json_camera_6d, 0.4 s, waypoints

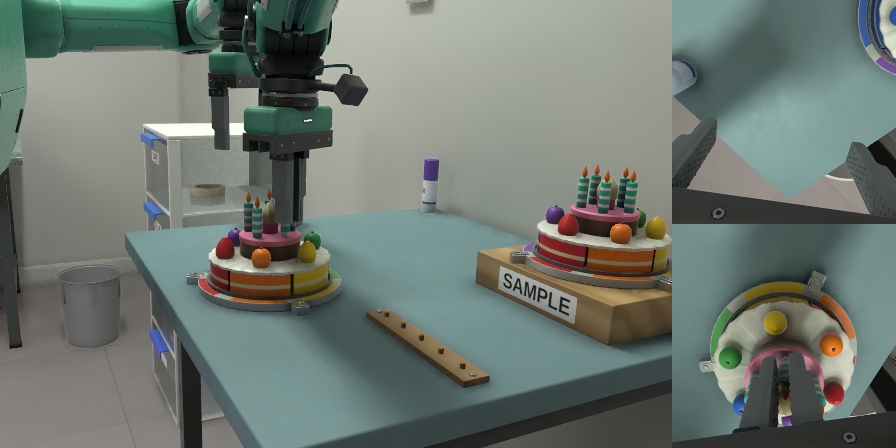R -55 -14 741, -3 97 23, -53 18 -83, 9. L -135 -128 943, -2 97 23, -43 20 -88, 104. Camera 260, 3 -97 -23
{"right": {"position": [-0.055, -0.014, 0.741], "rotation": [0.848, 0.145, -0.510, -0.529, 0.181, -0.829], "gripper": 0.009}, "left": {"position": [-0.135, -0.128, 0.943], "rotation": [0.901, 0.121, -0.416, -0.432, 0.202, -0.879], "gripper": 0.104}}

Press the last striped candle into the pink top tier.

{"right": {"position": [-0.056, -0.008, 0.740], "rotation": [0.764, 0.168, -0.623, -0.645, 0.158, -0.748], "gripper": 0.000}, "left": {"position": [-0.135, -0.128, 0.942], "rotation": [0.901, 0.121, -0.416, -0.433, 0.202, -0.879], "gripper": 0.104}}
